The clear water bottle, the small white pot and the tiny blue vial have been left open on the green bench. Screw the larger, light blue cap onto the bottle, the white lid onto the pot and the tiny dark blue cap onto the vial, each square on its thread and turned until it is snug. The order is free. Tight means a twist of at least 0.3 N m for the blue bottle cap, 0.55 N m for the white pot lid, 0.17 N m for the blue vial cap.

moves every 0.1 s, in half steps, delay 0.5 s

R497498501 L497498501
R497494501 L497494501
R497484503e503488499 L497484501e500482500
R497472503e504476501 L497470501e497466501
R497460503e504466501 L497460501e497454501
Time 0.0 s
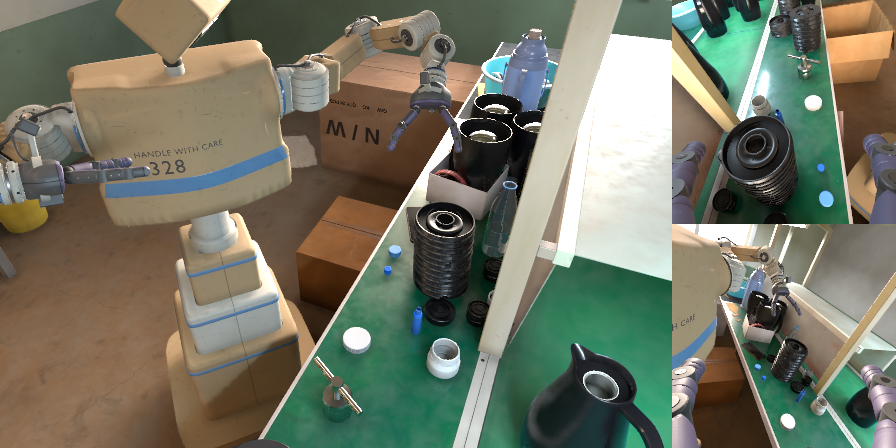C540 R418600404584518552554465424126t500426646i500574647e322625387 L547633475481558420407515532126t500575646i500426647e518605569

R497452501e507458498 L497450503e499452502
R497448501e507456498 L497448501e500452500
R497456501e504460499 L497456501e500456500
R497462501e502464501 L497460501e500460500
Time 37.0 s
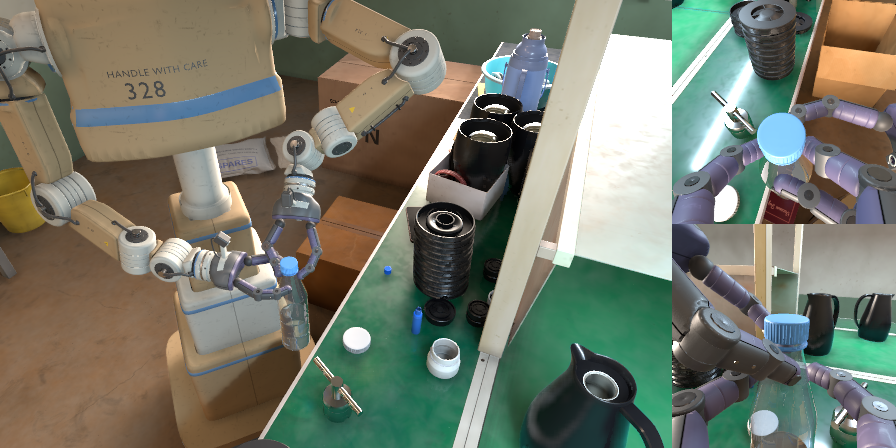C540 R475663403598505481481500402035t500475646i500526647e358640441 L476658403489567426401500515026t500521646i500478646e537581460

Rt500499500 L535484497
L546478496
L554470501
L563462506e540474564
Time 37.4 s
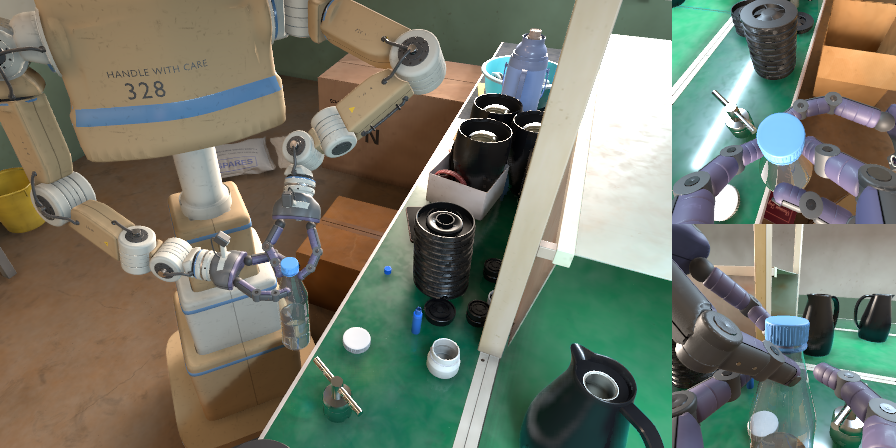C540 R475662403598505481481500402051t500466646i500534647e358640441 L477658403489567426401500514026t500521646i500478646e537581461

L569452514e546474583
L570444523e543474594
L572436530498498499500e536470600
L570434536e528468600
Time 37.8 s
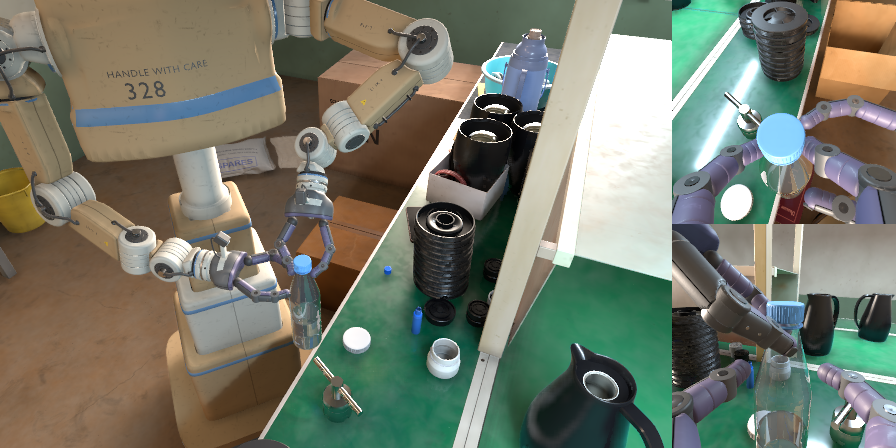C540 R475663403598505481481500402055t500464646i500536647e358640441 L484655402489567426401500514026t500521646i500478646e541577466

L572426538500496500500e519476609
L573424541e509484613
L572426543501496498500e501496606
L575426541501496498500e494502595
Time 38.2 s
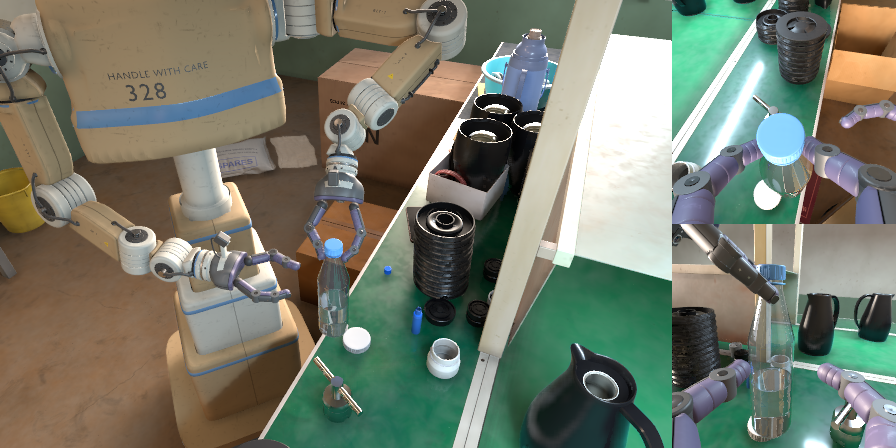C540 R475663403598505481481500402055t500464646i500536647e358642441 L501645406489567426401500514026t500521646i500478646e552569488

L573428541
L573426539500496500500
L573426541500494500500
L570434542501492498500
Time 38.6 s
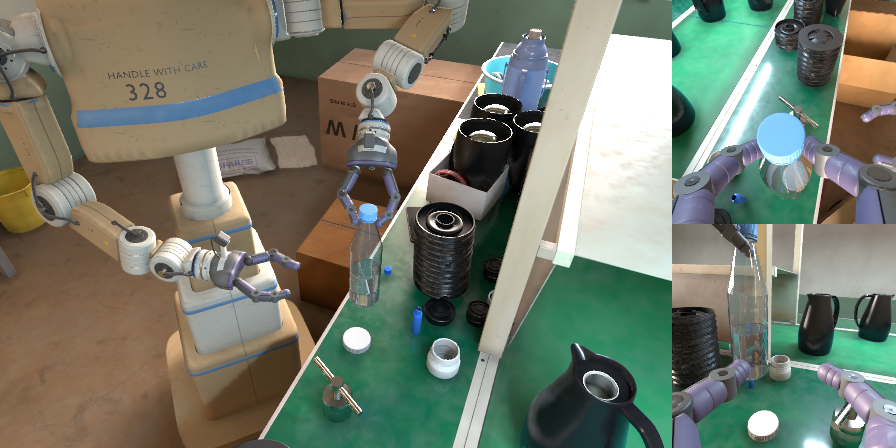C540 R475663403598505481481500402055t500464646i500536647e358641441 L515632413490566426401500513026t500521646i500478646e555566506

L569442546501488498500
L564454548502482501500
L559468551502476501500
L556480552501470498500e485528527
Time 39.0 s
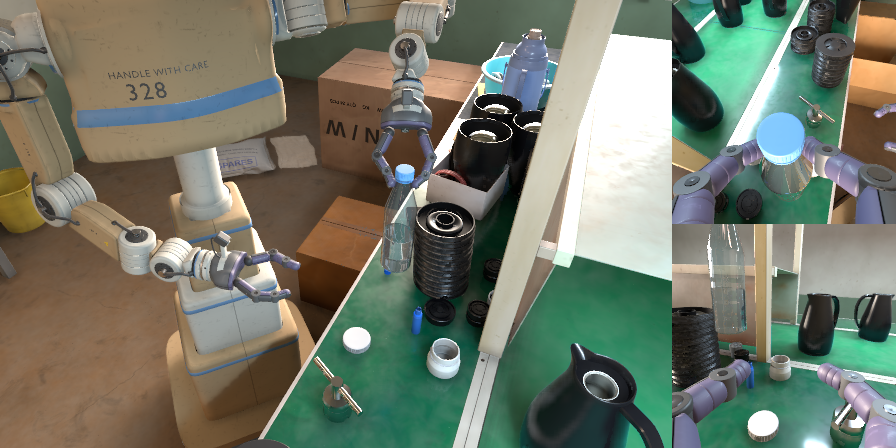C540 R475663403598505481481500402055t500464646i500536647e358641441 L533615423493566425400500510026t500521646i500478646e551569529

L554488554501466498500
L553494555501462498500
L551500557501460498500e482510530
L550500559501460498500e481500534
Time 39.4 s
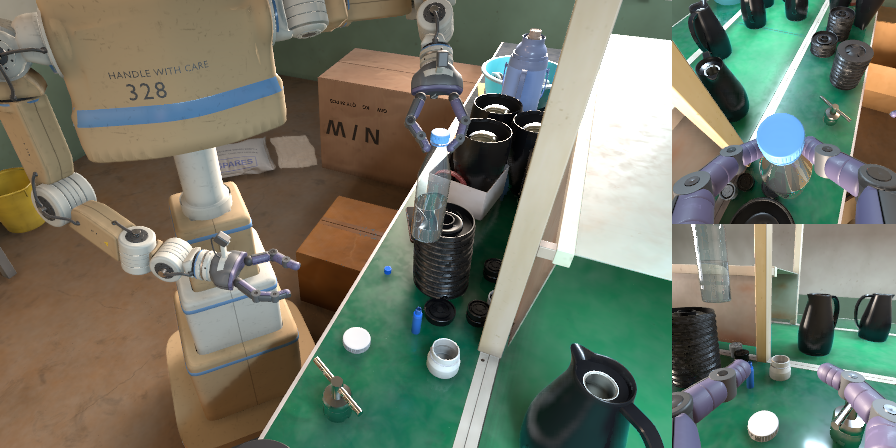C540 R475663403598505481481500402055t500464646i500536647e358641441 L548605433500566425400500500026t500521646i500478646e548573538

L550498559501460498500e481490532
L551498557501462498500e482486528
L551498557500462500500e483486526
L551500557500460500500e486484525
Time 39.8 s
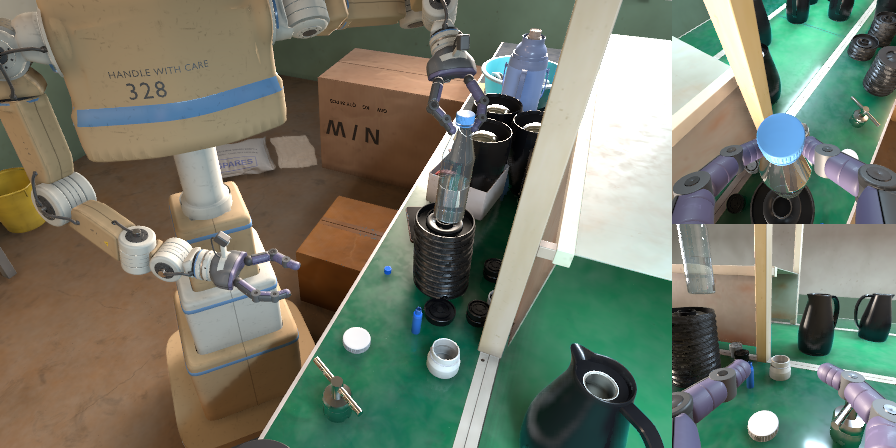C540 R475663403598505481481500402055t500464646i500536647e358641441 L558604443516566427402500479026t500521646i500478646e545578542

L550506554501460498500e486478523
L545514549501464498500e487478519
L542528545501466498500e487484513
L540544538500470500500
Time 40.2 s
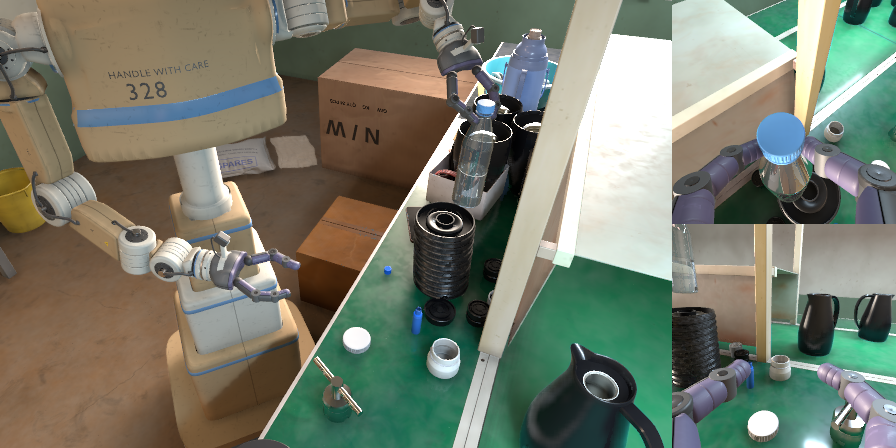C540 R475663403598505481481500402055t500464646i500536647e358641441 L572605457539566436414501449026t500521646i500478646e540576551

L537560529500474500500
L530578523500476500500
L526590517501478498500
L523596512501480498500e510514489
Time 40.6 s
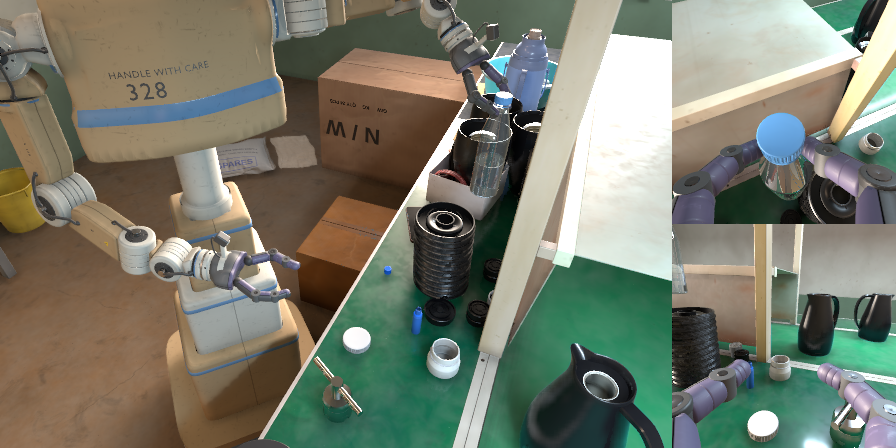C540 R475662403598505481481500402055t500464646i500536647e358641441 L582607467553566447429500430026t500521646i500478646e537573554

L522600511500482500500e514516484
L520600509500484500500e521510473
L518592510501484498500e530498461
L516582509501486498500e535490451
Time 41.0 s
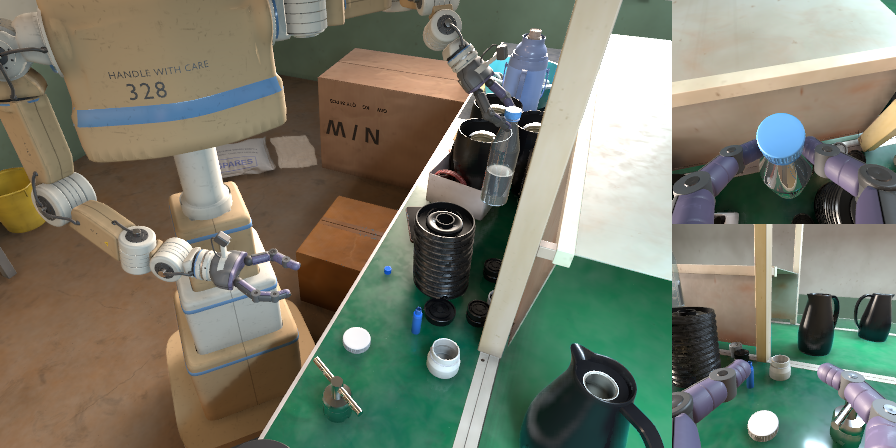C540 R475663403598505481481500402055t500464646i500536647e358641441 L591621474562567459445500417026t500521646i500478646e536572555

L511566506498490499500e534488448
L507556504498494499500e530494449
L501544503
L499530502500498500500
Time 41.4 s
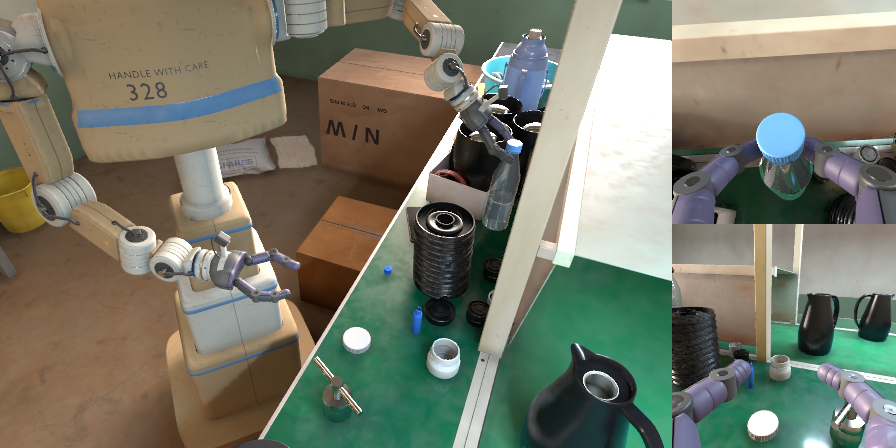C540 R475663403598505481481500402055t500464646i500536647e358641441 L597642476567567469457501410026t500521646i500478646e539575552

L497518501
L497512501
L496506499
L496502501
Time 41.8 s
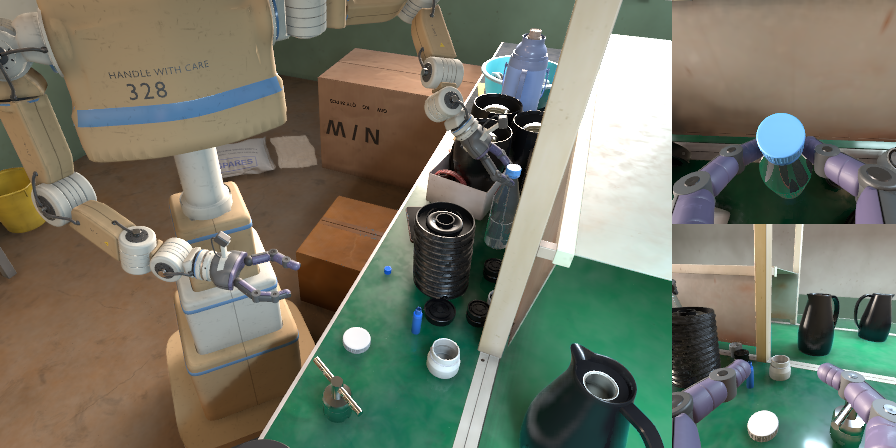C540 R475663403598505481481500402055t500464646i500536647e358641441 L601660478570567475465501406026t500521646i500478646e547573539

hold
L497500503
hold
hold
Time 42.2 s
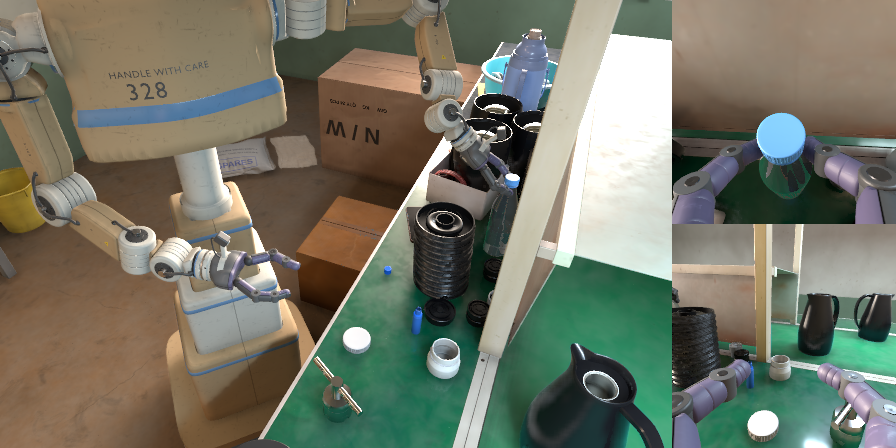C540 R475663403598505481481500402055t500464646i500536647e358641441 L601664478570567475466501406026t500521646i500478646e549574536

hold
L497502501t500492498i500513496
Lt500500501i500501500
L495500503502498501500t500502500i500498500
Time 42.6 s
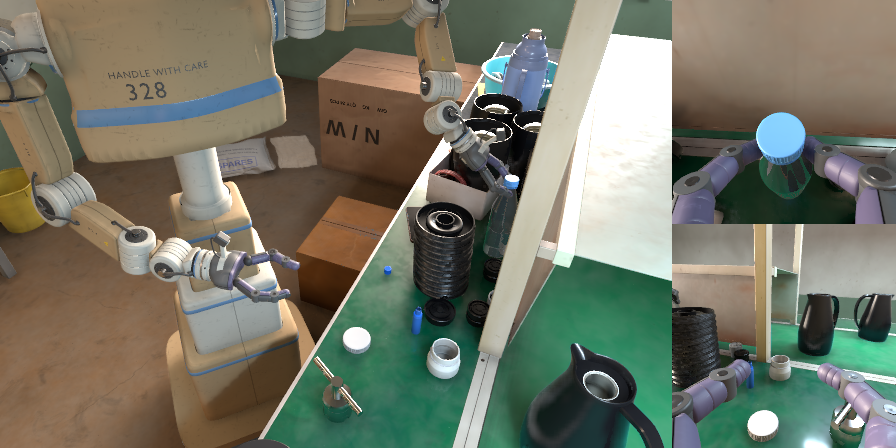C540 R475663403598505481481500402055t500464646i500536647e358641441 L601665478570566475466501406026t500521646i500478646e549574536

Lt500504499i500496500
L493496502500500500500t500507499i500493500
L491490503t500508500i500493500
L486478504t500505500i500496500
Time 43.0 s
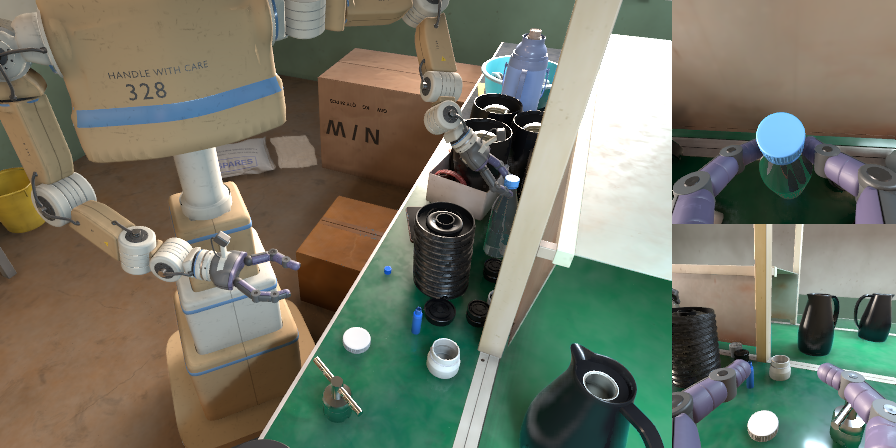C540 R475663403598505481481500402055t500464646i500536647e358641441 L601665478571566475466501406027t500521646i500478646e549574535

L481470506t500501500i500499500
L477462505500502500500e492486525
L472458503
L462458494500502500500
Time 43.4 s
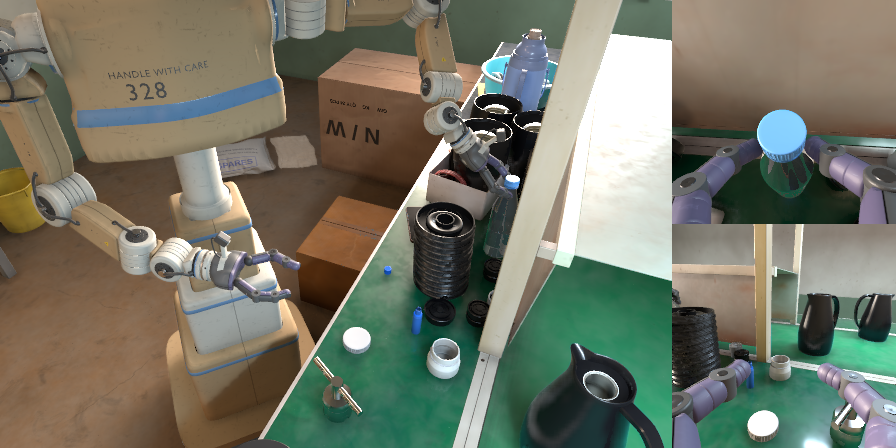C540 R475663403598505481481500402055t500464646i500536647e358641441 L600665478571567476466501406039t500528646i500472647e549574536

L456460479500504500500
L452468465500506500500
L448476453500508500500
L445488438500510500500
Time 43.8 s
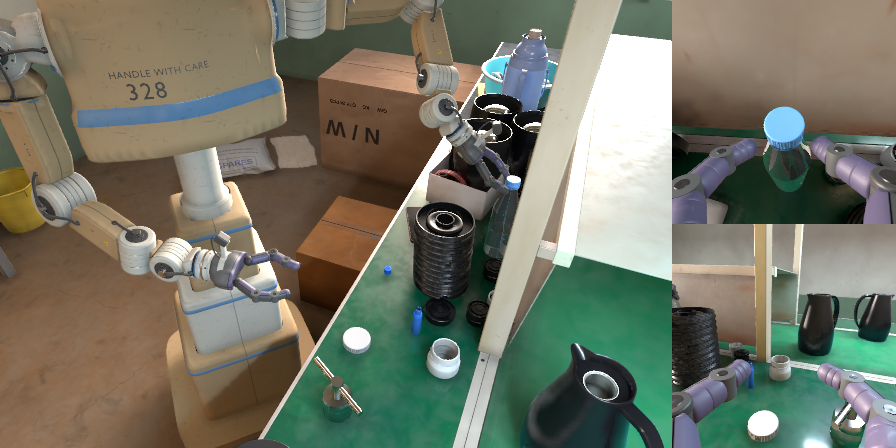C540 R475663403598505481481500402055t500464646i500536647e358641441 L597660479570567475466501406044t500531646i500470647e547572540

L443498424500510500500
L440506413502512501500
L441508411501512503500
L440510408499512502500e520518370
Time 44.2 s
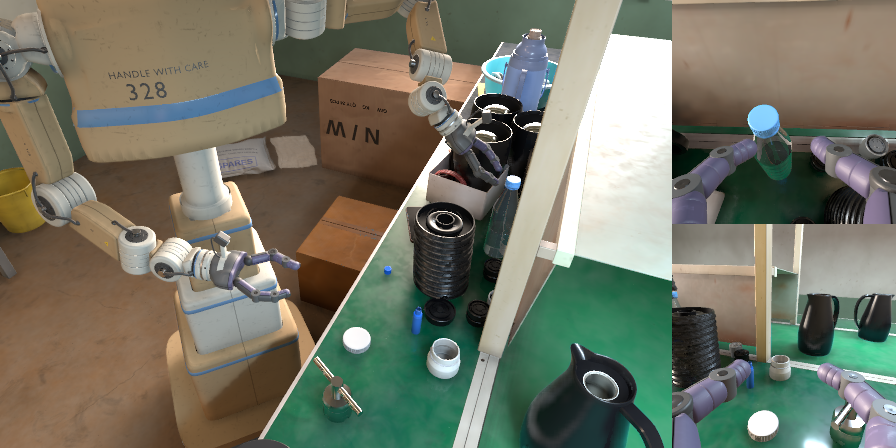C540 R475663403598505481481500402055t500464646i500536647e358641441 L589652475569567473463501407044t500531646i500470647e545570543

L440510408500512500500
L440510408502512501500
L439512410502510501500
L439512410500510500500
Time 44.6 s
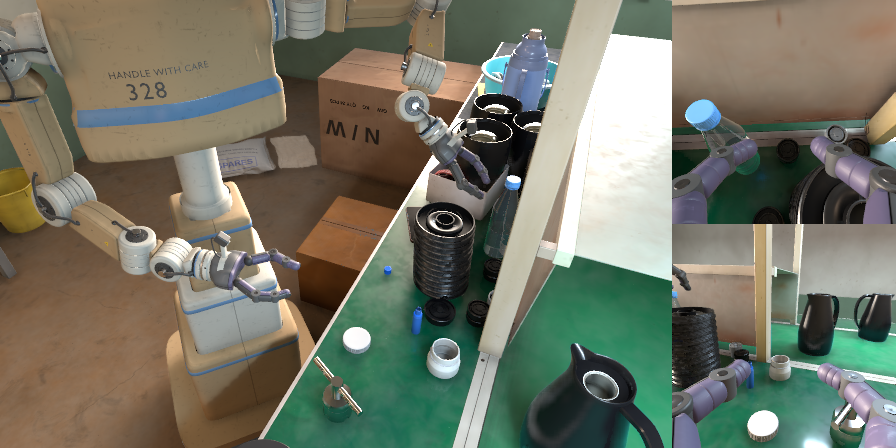C540 R475663403598505481481500402055t500464646i500536647e358641441 L577652459567567468456501410044t500530646i500470647e551573528

L439512417500512500500
L440520427501512503500
L440530440501510503500
L442540460499506502500
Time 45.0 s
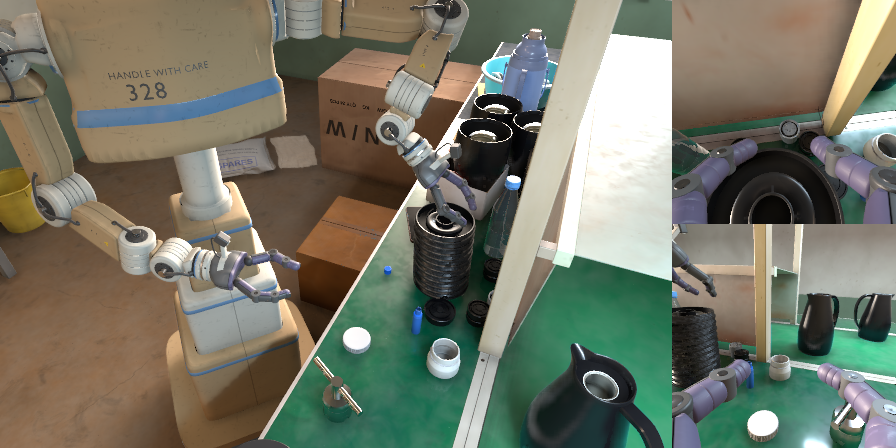C540 R475663403598505481481500402055t500464646i500536647e358641441 L565655439563568462447501415044t500530646i500470647e554578501

L443548475499506502500
L447558493
L451566509502504501500
L455566521
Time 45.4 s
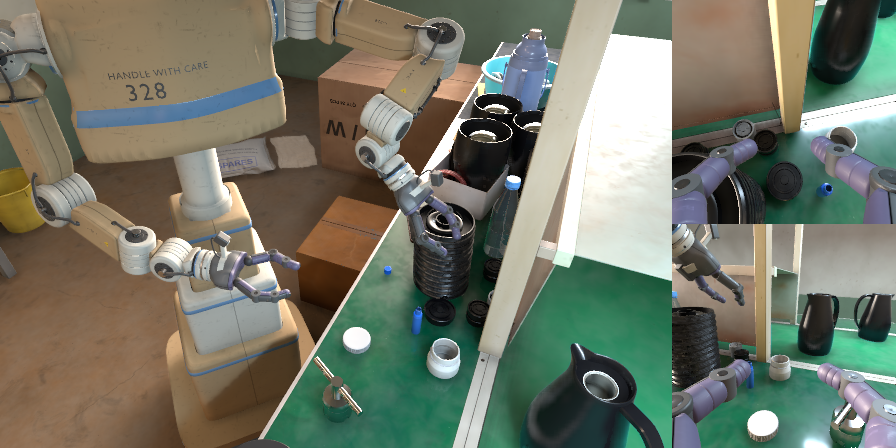C540 R475663403598505481481500402055t500464646i500536647e358641441 L551660419559569457440501420044t500530646i500470647e546584477

L460562525499502502500
L469550524499500502500
L475536517
L484524511
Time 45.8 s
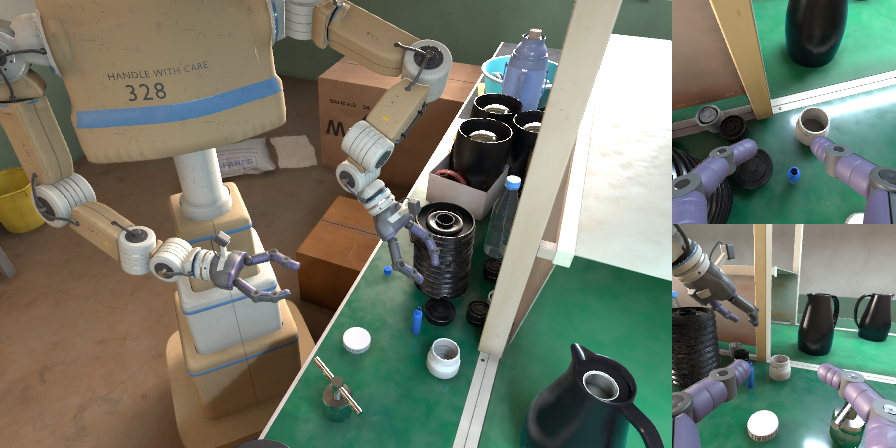C540 R475663403598505481481500402055t500464646i500536647e358641441 L541670414557569455438500422044t500530646i500470647e541591471

L487514508
hold
hold
L497496501
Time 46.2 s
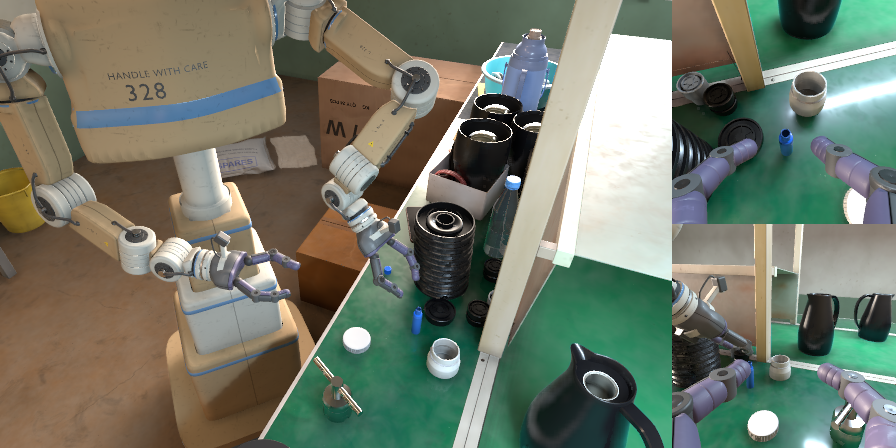C540 R475663403598505481481500402055t500464646i500536647e358641441 L533685419556570455437500422044t500530646i500470647e536599468

hold
Rt500505500i500495500 L498498499t500496500i500504500
L501502498i500506499
Rt500505500i500495500 L503508497i500503500
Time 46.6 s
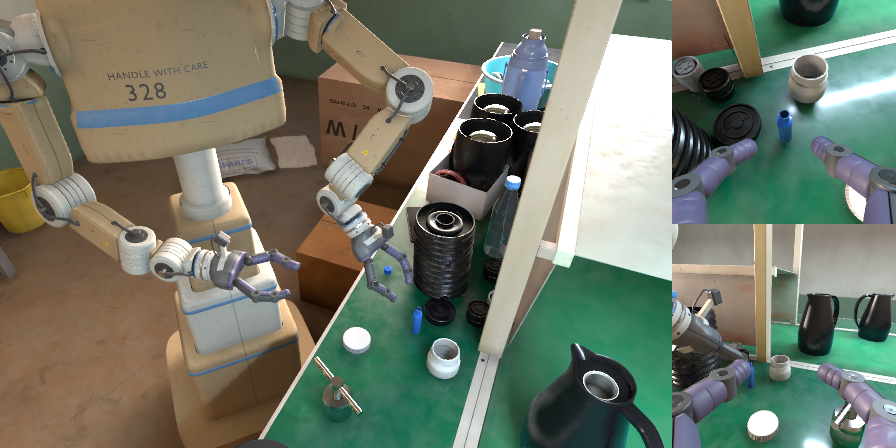C540 R475663403598505481481500402055t500464646i500536647e358641441 L531688420556570455437500422044t500530646i500470647e535600468

Rt500505500i500495500 L508518494t500495499i500508498
Rt500503500i500495499 L513526487t500499500i500501500
Rt500510498i500484496 L518532483t500501501i500499501
Rt500504499i500493498 L520534483501500503500t500502501
Rt500499501i500502501 L520532483
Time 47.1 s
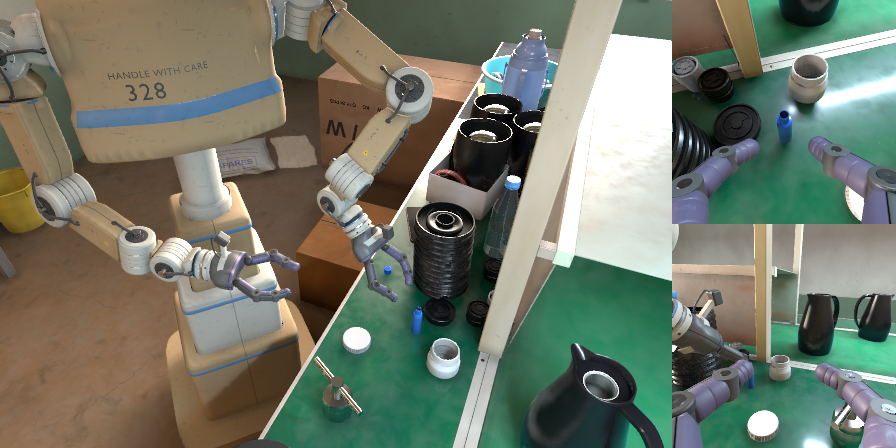C540 R475663403598505481481500402047t500468646i500532647e358641441 L532689420556570455437500422036t500527646i500474646e534600467

L518526483500500500500i500499500e490514499
Rt500497501 L515520486e496518507
L513514492e497514508
L508508494e498508506
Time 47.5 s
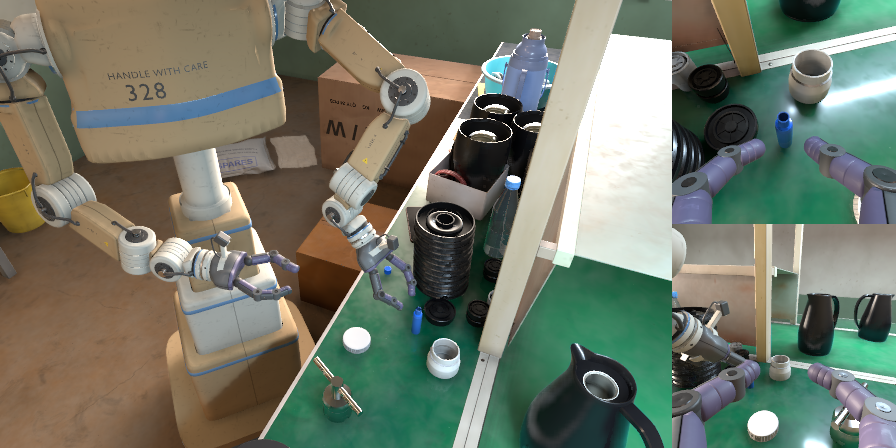C540 R475663403598505481481500402034t500474645i500525646e358641441 L535694417556570455437500422033t500525646i500476646e532599463

L503504499e499506504
L500500500e499504502
hold
hold
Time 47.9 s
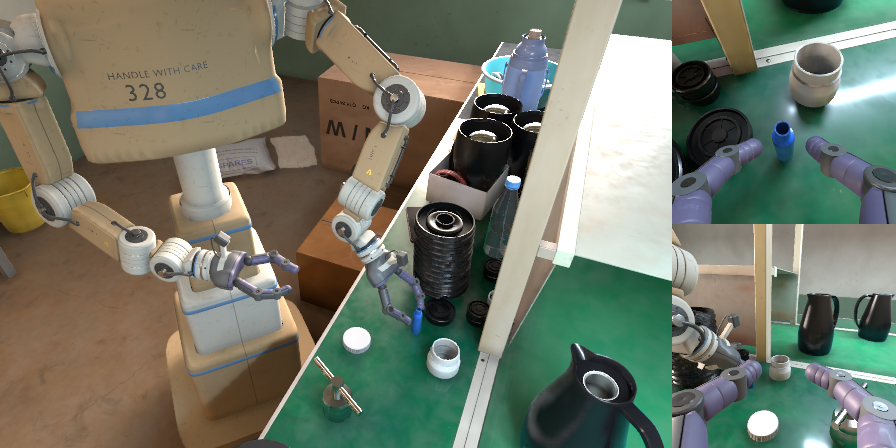C540 R475663403598505481481500402037t500473646i500526647e358641441 L540701413556570456437500422035t500526646i500474647e530602463

hold
Lt500495500i500505500
L497496501500498500500
Lt500495500i500505500
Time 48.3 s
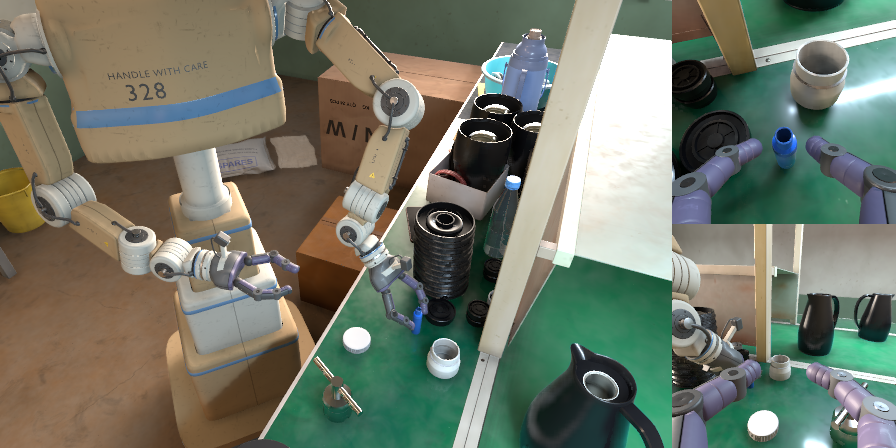C540 R475663403598505481481500402037t500472646i500527647e358641441 L541703412555570455437500422035t500526646i500474647e530603464

Lt500495500i500505500
Lt500495500i500505500
Lt500495500i500505500
Lt500495500i500505500
Lt500499500i500501500
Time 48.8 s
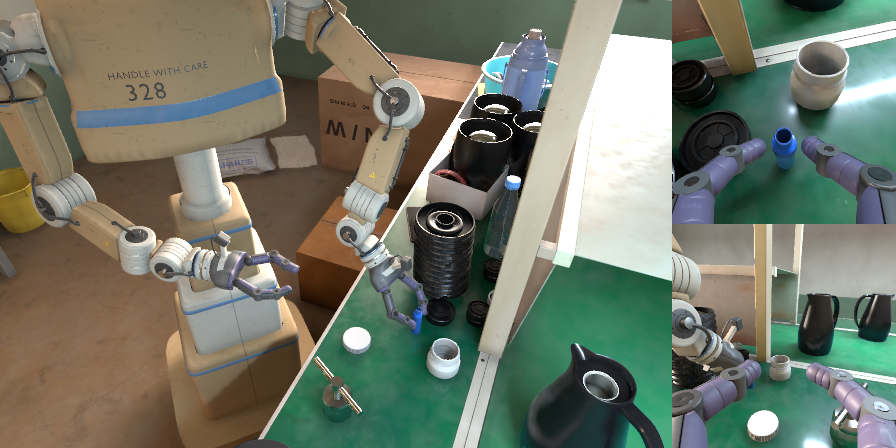C540 R475663403598505481481500402037t500472646i500527647e358641441 L541703412556571456438500422026t500521646i500479647e530603464

Lt500495498i500508497
L498496499t500491496i500515494
L498492499t500487494i500520491
L497486501
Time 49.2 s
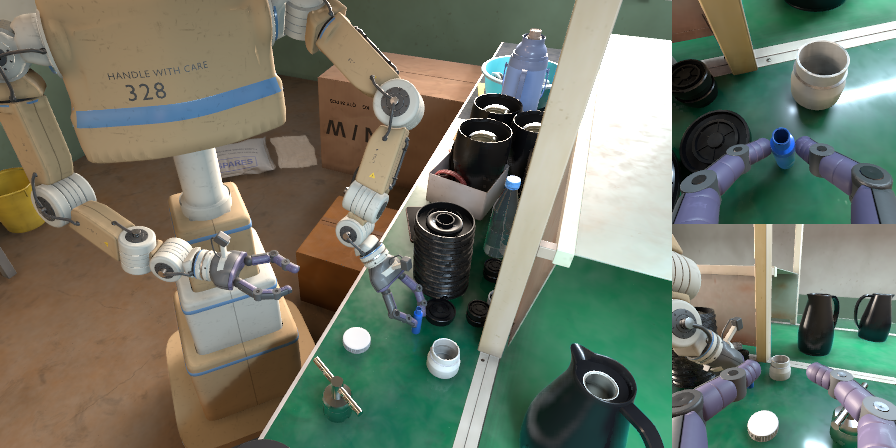C540 R475663403598505481481500402037t500472646i500527647e358641441 L541703412556571456438500422017t500516646i500483647e530603464

L496476501500502500500t500487495
L490468499500504500500i500519492
L478458497500510500500
L468448496500514500500
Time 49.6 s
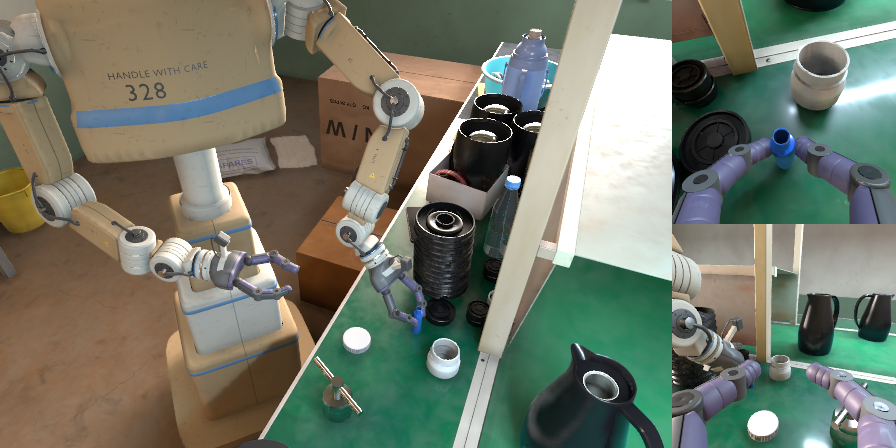C540 R475663403598505481481500402037t500472646i500527647e358641441 L541703412556571456438500422014t500515646i500484646e530603464

L454440491500520500500
L441436487501526498500
L430432483501532498500
L423428483500534500500
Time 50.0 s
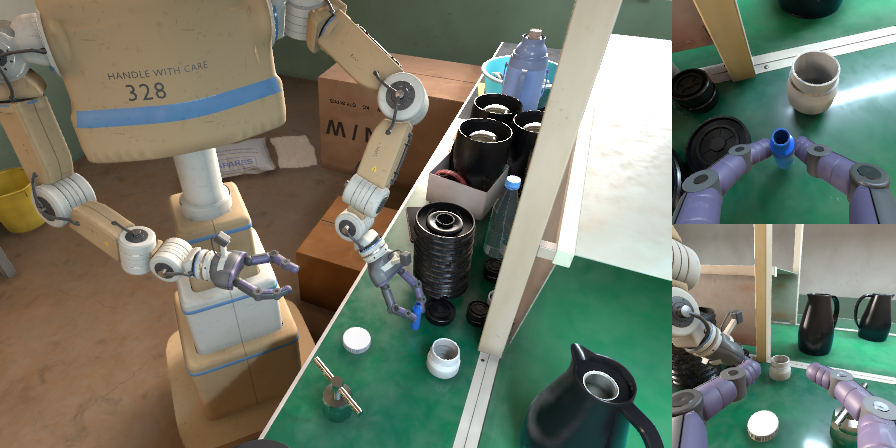C540 R475663403598505481481500402037t500472646i500527647e358641441 L539698412554571455436500423013t500514646i500485646e532601464

L423428485500534500500
L421426484498536499500
L427428484500538500500e507456498
L435434487500536500500e516466509
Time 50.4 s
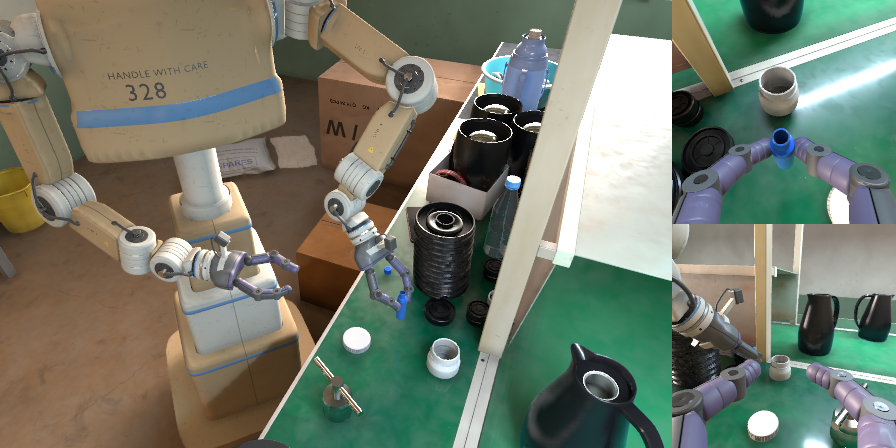C540 R475663403598505481481500402037t500472646i500527647e358641441 L529685409546571446424500435013t500514646i500485646e535593463

L445442488500536500500e523470518
L453450489500538500500e528476530
L463458490500538500500e531484540
L471466493499538502500
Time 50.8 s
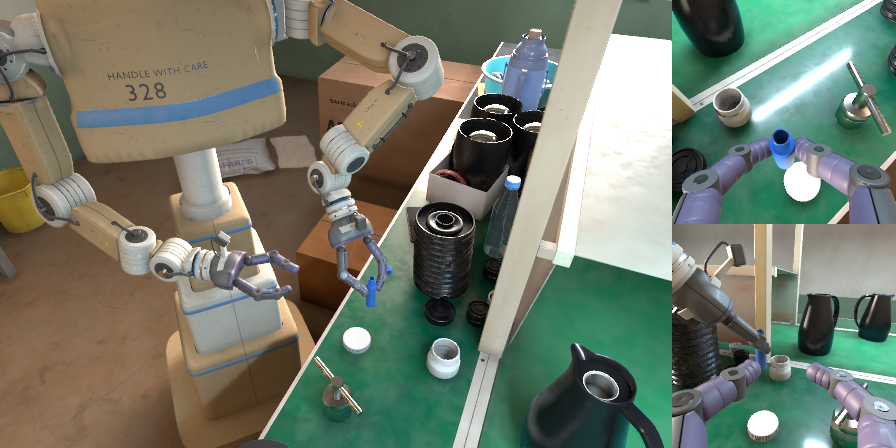C540 R475663403598505481481500402037t500472646i500527647e358641441 L513671406531570436410500457013t500514646i500485646e536584461

L479472493499538502500
L482474492499538502500
L479480493498536499500
L476484496498532499500
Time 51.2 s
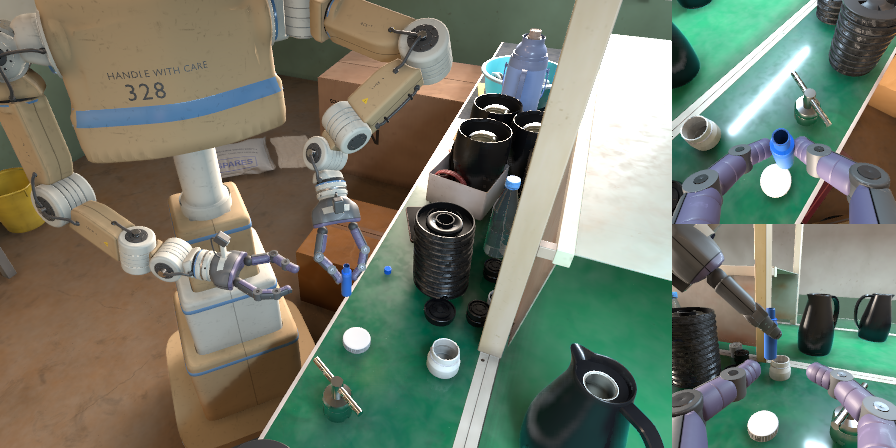C540 R475663403598505481481500402037t500472646i500527647e358641441 L501659403511571430401501486013t500514646i500485646e542577466

L471490499500526500500
L466496501500520500500
L458504505500512500500
L453510508499508502500
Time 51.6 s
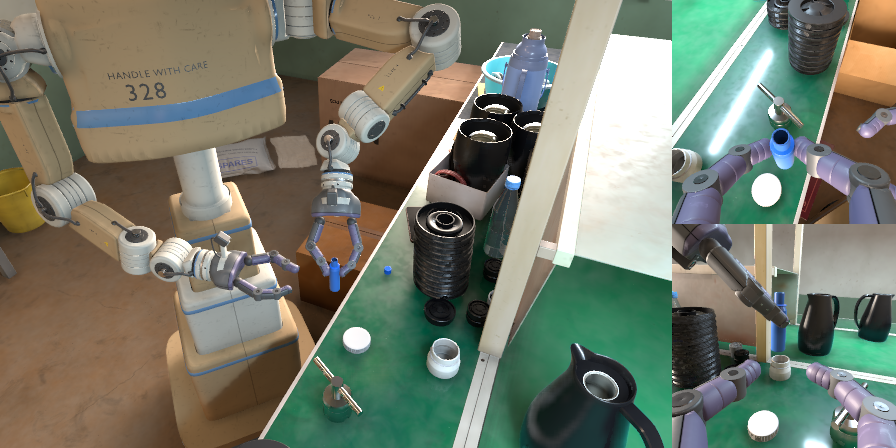C540 R475663403598505481481500402037t500472646i500527647e358641441 L496654401491570430401500513013t500514646i500485646e546573473

L451510509
L454512510e479512468
L461510508e478510470
L468508506e484510478
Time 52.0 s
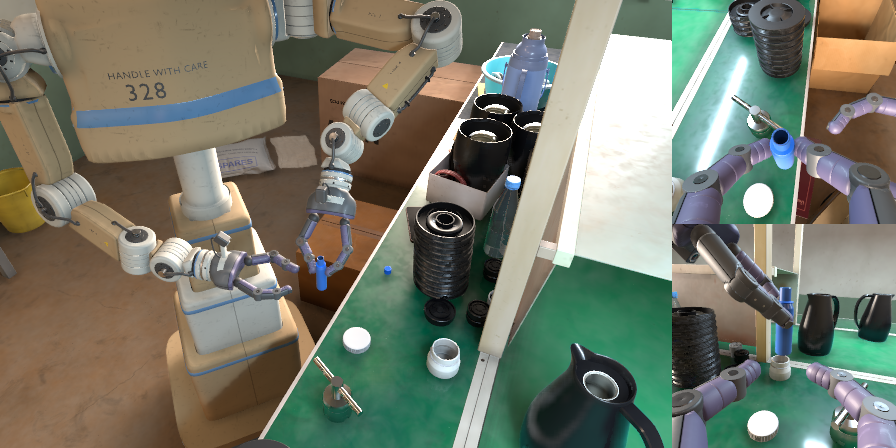C540 R475663403598505481481500402037t500472646i500527647e358641441 L490653401481570432404501527013t500514646i500485646e546572473

L477504505e490508486
L488502504e494508494
Le495504496
hold
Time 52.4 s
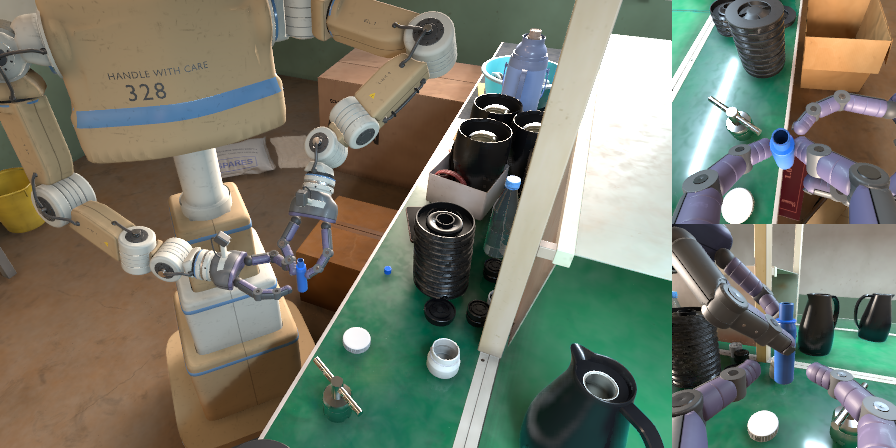C540 R475663403598505481481500402037t500472646i500527647e358641441 L481656402479570432404500529013t500514646i500485646e543576468

L497496501
hold
Rt500505500i500495500 L497496501501500498500t500485493i500523490
L496496501t500480490i500529485
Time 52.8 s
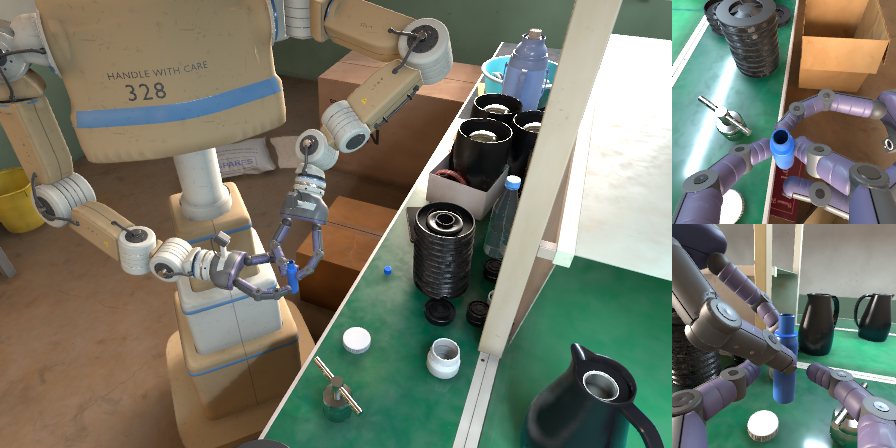C540 R475663403598505481481500402037t500472646i500527647e358641441 L477658403479570432404500529013t500514646i500485646e540577465

Rt500505500i500495500 L493496502501500496500i500530484
Rt500505500i500495500 Lt500480490
Rt500505500i500495500
Rt500505500i500495500
Rt500505500i500495500 Li500531484
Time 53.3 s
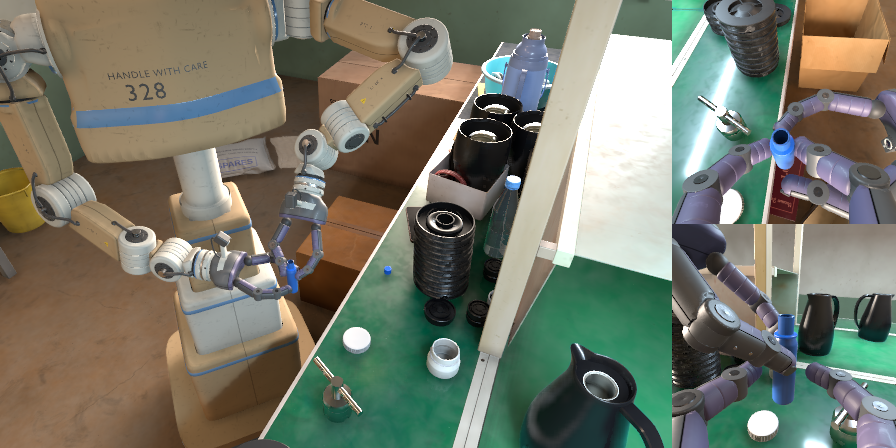C540 R475663403598505481481500402032t500475646i500524647e358641441 L477658403479570432404500529013t500514646i500485646e540577464

Rt500505500i500495500
Rt500501499i500498499 L497498501
Rt500509496i500487494
Rt500517492i500476488
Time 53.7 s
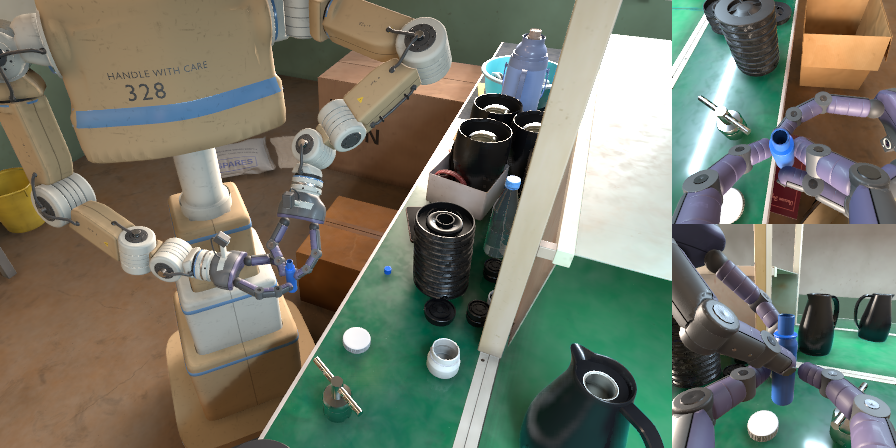C540 R475663403598505481481500402020t500481646i500519647e358641441 L477657403480571432404501529012t500514645i500485646e539576463

Rt500521490i500470484
hold
Lt500485493i500524489
Lt500495498i500508497
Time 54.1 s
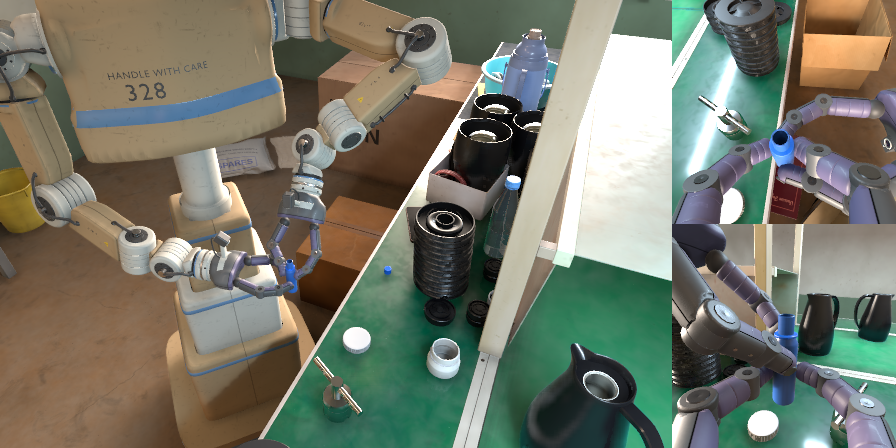C540 R475663403598505481481500402016t500484646i500516647e358641441 L477658403480571432404501529012t500514645i500485646e539576463

L497498501500498500500t500501500i500499500
Lt500503500i500497500
L497496501t500504500i500495500
L499492504t500511500i500490500
L500486506501500498500i500492500
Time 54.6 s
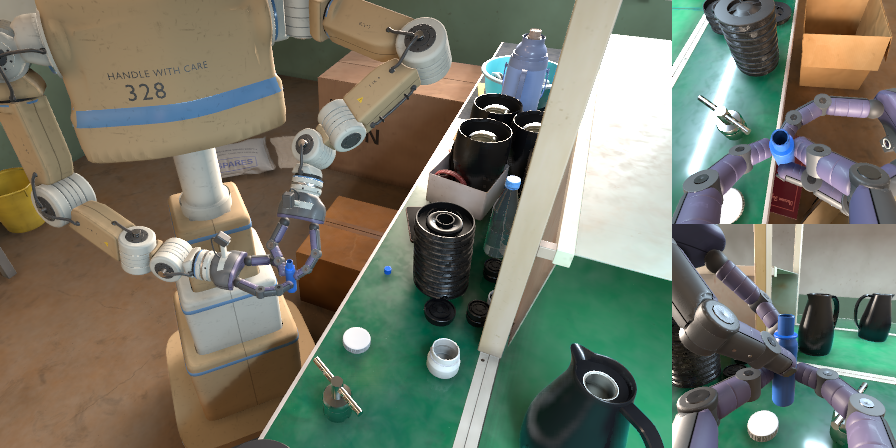C540 R475663403598505481481500402012t500485646i500515646e358641441 L477658403480571432404501529013t500514645i500485646e539577463

L501478511505500497500t500506500
L499468515507500498500t500501500
L503458518511498499500
L505456523515496501500
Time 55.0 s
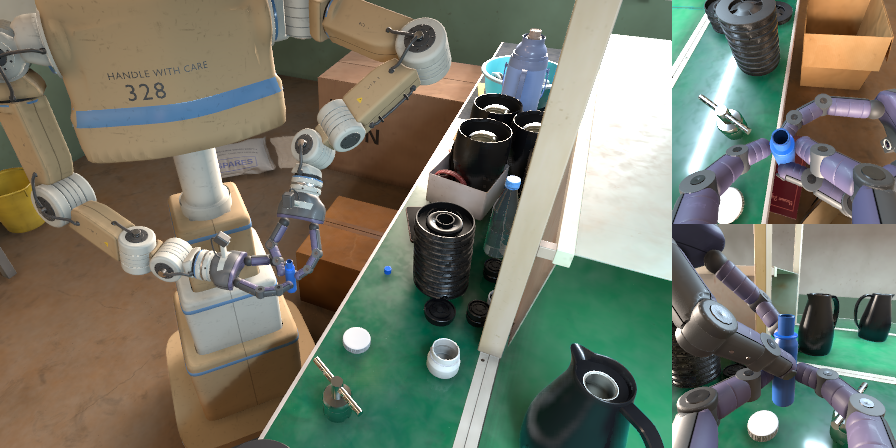C540 R475663403598505481481500402012t500485645i500515646e358641441 L477658403481571432404501528019t500518646i500482646e539577463

L509460524516488503500
L511468523519480506500
L515484520519470513500
L516498516520460517500
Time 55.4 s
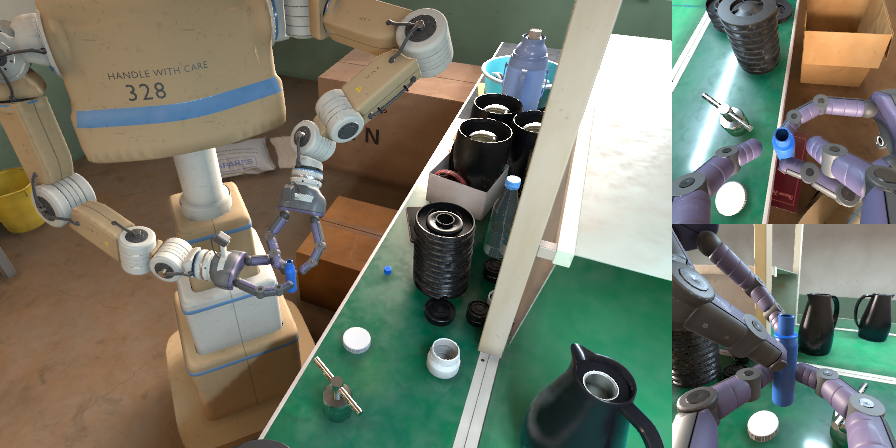C540 R475663403598505481481500402012t500485645i500515646e358641441 L477652406481573435404501528036t500527646i500474646e539569462

L518512514520450521500
L519522513519444525500
L518528510518440527500
L520528511518438527500
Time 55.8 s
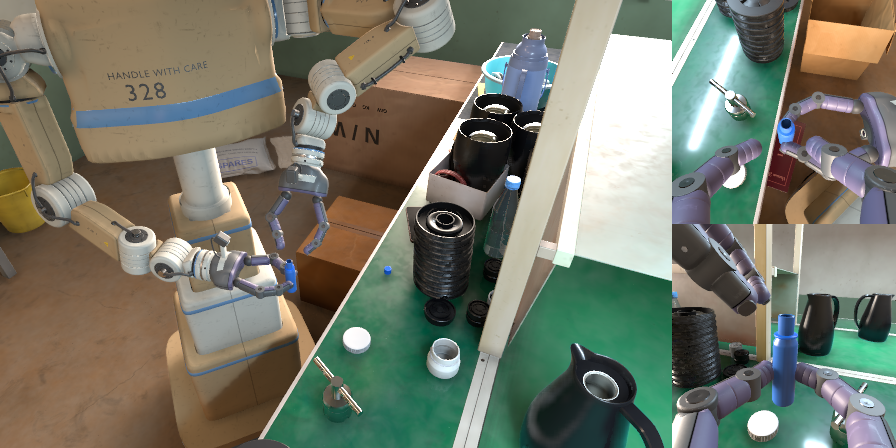C540 R475663403598505481481500402012t500485645i500515646e358641441 L480645410484580442402494518036t500527646i500474646e537557461

L520526511517440525500e494508492
L519528513516438522500
L520528511514438521500
L520528511513436523500
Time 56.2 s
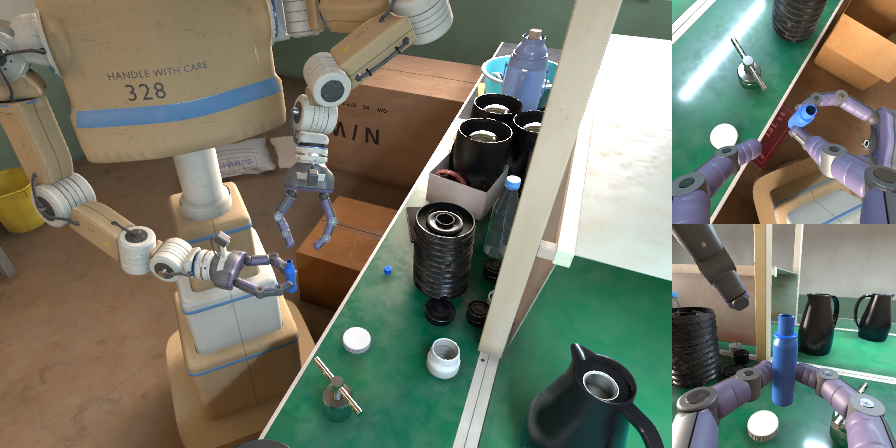C540 R475663403598505481481500402012t500485645i500515646e358641441 L484648413490585448403479485036t500527646i500474646e536557459

L520528511514436521500
L520528511514434521500
L520528511513434519500
L520528511513434519500
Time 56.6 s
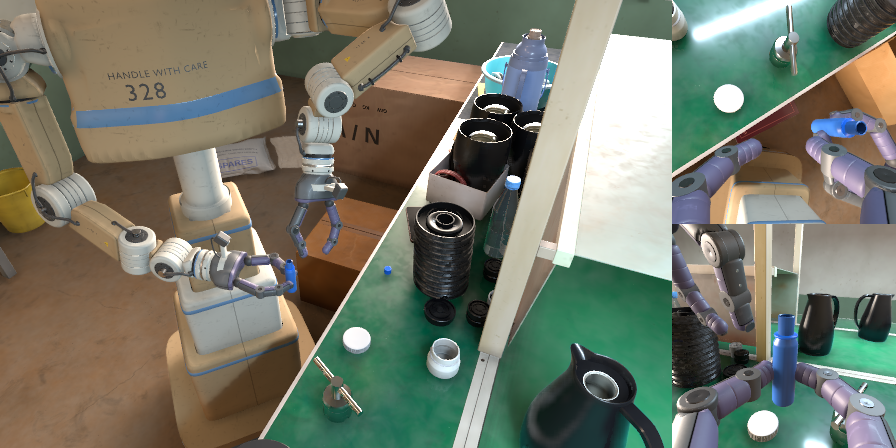C540 R475663403598505481481500402012t500485645i500515646e358641441 L489655415495590456425467442036t500526646i500474646e535560458

L520528511513434519500e503518499
L520528511511436516500
L522528511510432516500
L522526511510434514500
